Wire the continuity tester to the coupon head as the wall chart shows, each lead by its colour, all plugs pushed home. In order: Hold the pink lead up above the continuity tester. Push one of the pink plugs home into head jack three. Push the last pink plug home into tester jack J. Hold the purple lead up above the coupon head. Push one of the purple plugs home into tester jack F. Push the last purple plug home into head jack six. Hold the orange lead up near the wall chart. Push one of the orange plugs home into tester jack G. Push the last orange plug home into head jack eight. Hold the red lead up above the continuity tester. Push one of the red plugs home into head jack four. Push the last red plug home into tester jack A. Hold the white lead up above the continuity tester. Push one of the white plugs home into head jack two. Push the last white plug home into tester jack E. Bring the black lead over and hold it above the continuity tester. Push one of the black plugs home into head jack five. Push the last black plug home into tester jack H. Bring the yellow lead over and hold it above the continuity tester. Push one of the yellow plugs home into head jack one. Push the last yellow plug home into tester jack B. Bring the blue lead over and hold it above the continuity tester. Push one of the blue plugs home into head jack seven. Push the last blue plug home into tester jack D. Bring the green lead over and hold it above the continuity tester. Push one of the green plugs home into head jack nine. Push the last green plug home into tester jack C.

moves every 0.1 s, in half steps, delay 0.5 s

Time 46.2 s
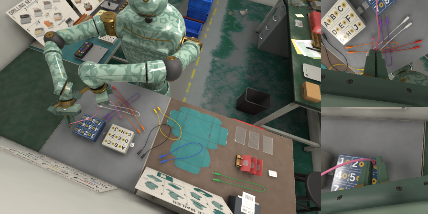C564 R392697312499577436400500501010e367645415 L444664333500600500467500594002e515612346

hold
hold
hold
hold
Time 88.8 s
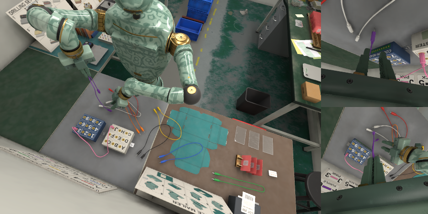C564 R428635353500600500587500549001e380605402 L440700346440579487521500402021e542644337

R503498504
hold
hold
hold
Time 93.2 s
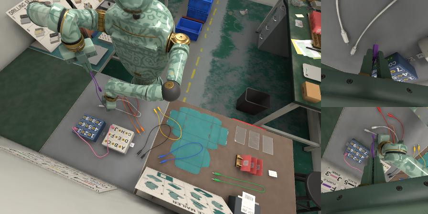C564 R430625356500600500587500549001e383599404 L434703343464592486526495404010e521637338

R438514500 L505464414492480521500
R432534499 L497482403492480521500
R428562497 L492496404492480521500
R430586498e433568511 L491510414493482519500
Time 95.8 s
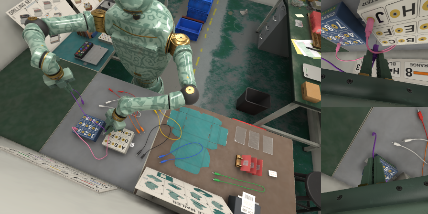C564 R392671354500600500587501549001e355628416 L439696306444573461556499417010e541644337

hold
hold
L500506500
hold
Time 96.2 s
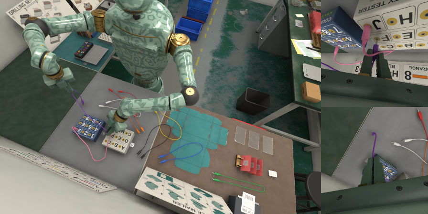C564 R392671354500600500587501549001e355628416 L440700305444573461556499417011e541647337

hold
R500500500 L502508501
L502512501
L500516500
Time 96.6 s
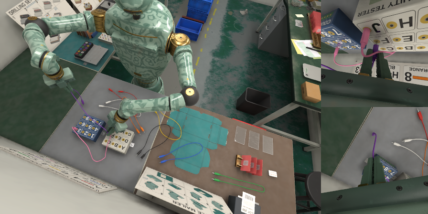C564 R392671355499600500587501549001e355628416 L440701305443573461556499417010e541647337

L500516500
L502520501
L502526501
L502526501
hold
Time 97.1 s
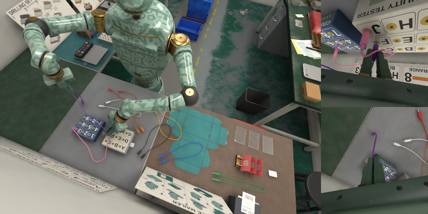C564 R392671354499600500587501549001e355629416 L440702305443573461556499417010e541648337

hold
hold
L502512501
L502506501
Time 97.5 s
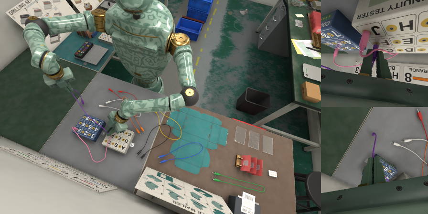C564 R392671355499600500587501549001e355629416 L440703305442571460556499417010e541649337

L502500501
L502496501
L502494501
hold
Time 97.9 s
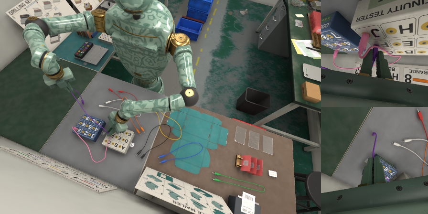C564 R392671355499600500587501549001e355629416 L440704305443572461556499417010e541649337

hold
L502494501498498499511
hold
hold
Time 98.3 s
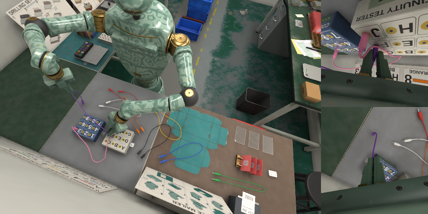C564 R392671354500600500587501549001e355629416 L440704305443573461556500417010e541648337

hold
L503496504
L513482510
L526464519
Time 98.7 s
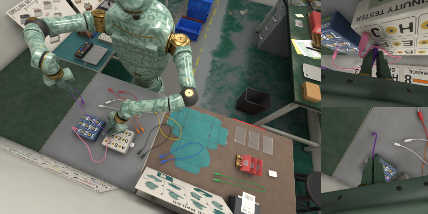C564 R392671354499600500587501549001e355628416 L440703305444573461557499418021e541648337

L541442530
L552432540500502500500
L556436555501504498500
L554450569501506498500
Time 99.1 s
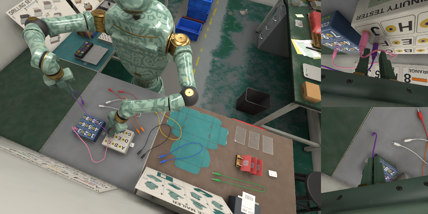C564 R392671354500600500587501549001e355629416 L441702306444573461557499418021e542647337

L542472590502510496500
L530492607503512495500
L514504608504514495500
L497508600504514495500
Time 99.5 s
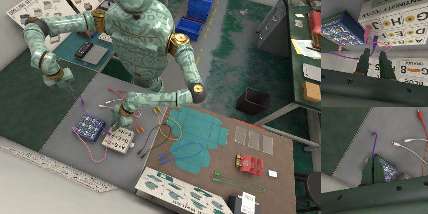C564 R392671354500600500587500549001e355629416 L450690313444573461556499417021e554639340

L475510587503512495500
L448512573503512495500
L422514558504510497500
L405516548503508499500
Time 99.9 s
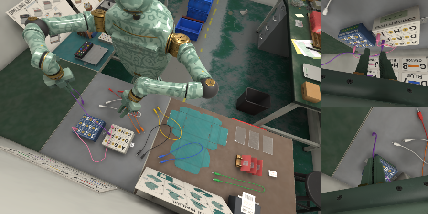C564 R392671354500600500587500549001e355629416 L458684333442574465550498413021e560636342

L397516545501508498500
L394514543501510498500
L392514542503510499500
L395516539503508499500
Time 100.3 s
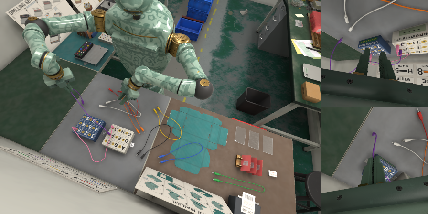C564 R392671354499600500587501549001e355628416 L447687351442577473541499409021e544635338

L404520535501506498500
L417524527500506500500e424528526
L441528512
L467526500
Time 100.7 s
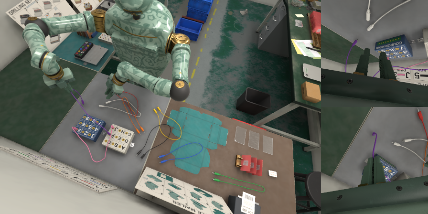C564 R392671354499600500587501549001e355628416 L427690359442578477536499407021e518637338

L487516499
hold
L500500500
hold
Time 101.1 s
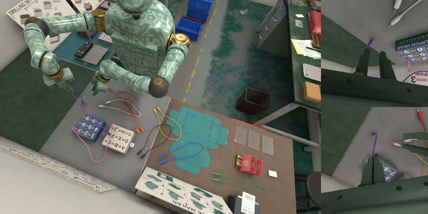C564 R392671354499600500587501549001e355628416 L406696366442579480532499405021e501642344

L500500500500500500513
L492512498497500501500
L476530495491500500500
L461546493484500501500
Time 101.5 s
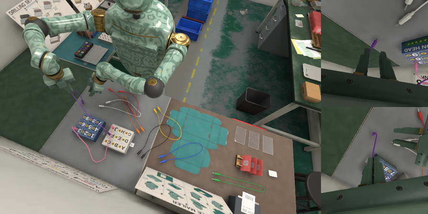C564 R392671354499600500587501549001e355628416 L405699366442579480532499405021e500643344

L450554488481500502500
L450548485486500502500
L455534483492500503500
L461522484
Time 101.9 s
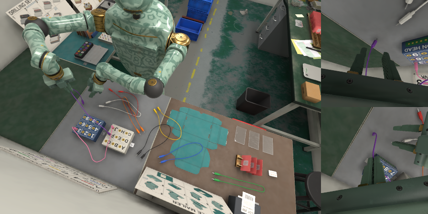C564 R392671354499600500587501549001e355628416 L403701365441578479532498405034e497645346

L466514484
L476508489
hold
hold
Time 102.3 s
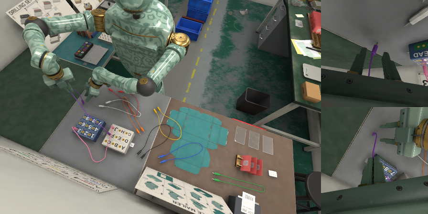C564 R392671354499600500587501549001e355628416 L393712362441575471532488406034e488651352

hold
hold
L500498500498500499466
hold
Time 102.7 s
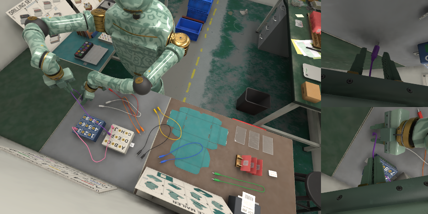C564 R392671354499600500587501549001e355628416 L387715359441575470532487406034e485654354

hold
hold
hold
hold
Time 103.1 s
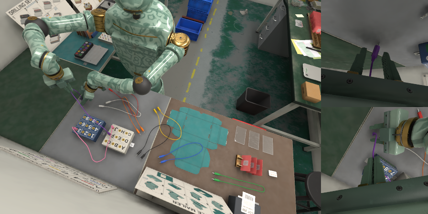C564 R392671354500600500587501549001e355628416 L387715359440574470532487406034e485654354

R487484494497500496500 L503476499
R475468482493500492500 L504452495503496499500
R475450460488500488500 L508428484505490498500e507460490
R480436438483500483500 L511416472508484497500
R483436419478500481500 L515414463511480496500
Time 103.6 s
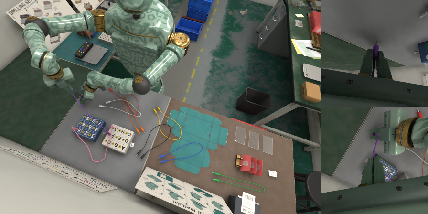C564 R392671354500600500587500549001e355628416 L387714359441574469532487406011e485653354

R482450410473500477500 L515422458511480494500
R486480403472500476500 L515438445511480494500
R492508399472500476500 L513458429510480493500
R501512399473500477500 L514478414509480495500
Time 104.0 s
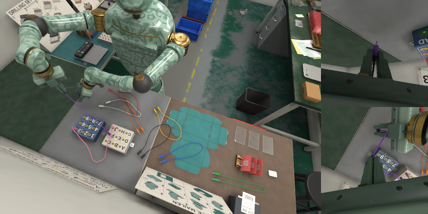C564 R387661346509599492587496549001e356625416 L388700356444576468538490408011e487645352

R509506405474502479500 L515492407508482497500
R518502420479502484500 L514506414508484497500
R521504437484500486500 L512516426508486497500
R524526458488500492500 L507534452505490498500e495532502
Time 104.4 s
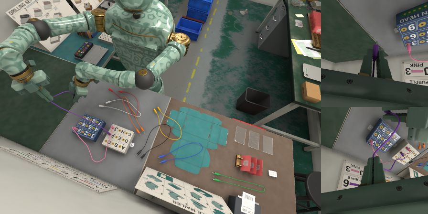C564 R384656325527593474586490551001e361629408 L391687343452581467551495414011e489636351

R529548476 L503552479
R531552486 L500556496
R531540490 L500544500
R520522494 L501524503
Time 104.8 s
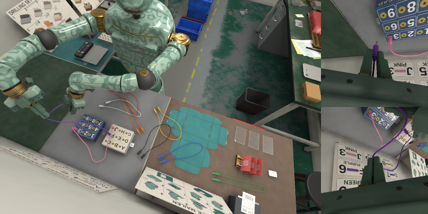C564 R387657308539584461584485552001e370632399 L394688325458585467562500421011e489638351

R507506499
L501500503500498500500
hold
hold
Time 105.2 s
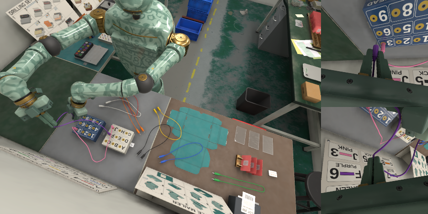C564 R393667304540582459584486553001e371639397 L395699322459585467563500422011e488645351

L502508496
L501516494
L500516496
L501512498
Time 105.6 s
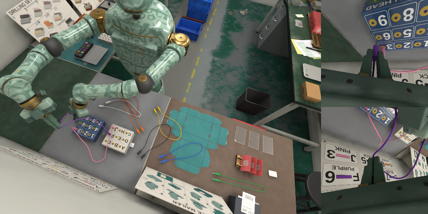C564 R394668303540582459584486552001e371640397 L395700322459585466564500423011e488646351

L503512499
L502512501
L500510500
hold
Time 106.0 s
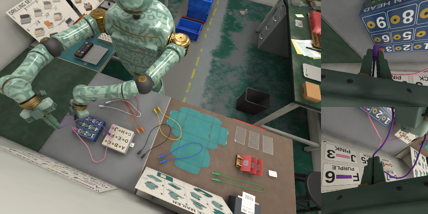C564 R394668303540582459584486552001e371640397 L395703321460585467564500423011e488647351

hold
hold
R502498501501500498529 L500504500
L500508500
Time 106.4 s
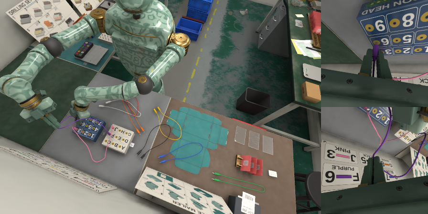C564 R394668303540582459584486552001e371640397 L395705321459585467564500423011e488649352

R500500500500500500500 L500514500
L500518500
L500522500
R498498499 L500524500
R494484504
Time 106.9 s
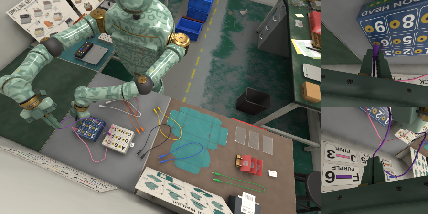C564 R394668303540582459584485552025e372640397 L395705321459585466564500423011e488649352

R489472508
R486462511
R485460513
R485460513 L500510500
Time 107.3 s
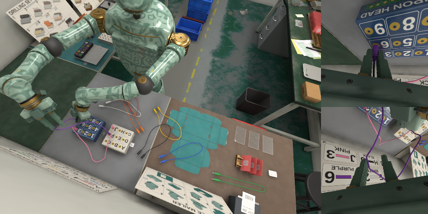C564 R394668303540582459584485552030e372640397 L395707321459585466564500423011e488650352

R488466512 L500504500
R492480507 L500500500
R498492504 L500496500
hold
